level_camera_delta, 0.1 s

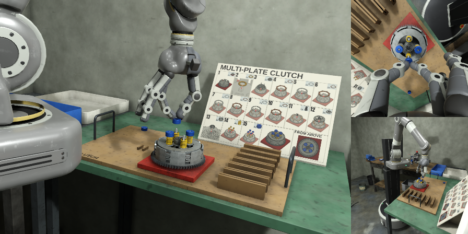R 18 203 835, 0 100 1, -95 0 -32, 0, tips 0 -12 176, 30 94 176, 0 11 178, -30 95 176. Camera 360, 2 25 97, 100 -7 0

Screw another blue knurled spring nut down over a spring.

R500504498499497500500t500508496i500500500m500485493r500500500
